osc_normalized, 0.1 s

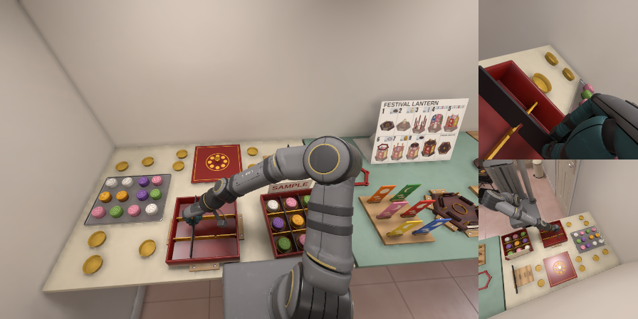R 330 293 68, -1 12 -99, 2 99 12, 0, tips 13 34 104, 17 43 106, 3 44 104. Base. Head -5 48. Camera 19 153 731, 67 -5 -74, -8 -100 0

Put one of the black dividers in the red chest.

[0.002, -0.001, -0.011, -0.001, 0.000, -0.007, 0.99, 0.000, 0.000, 0.000, 0.000, 0.000, 0.000, 0.000, 0.000, 0.000, 0.000, 0.000, 0.000, 0.000, 0.000]
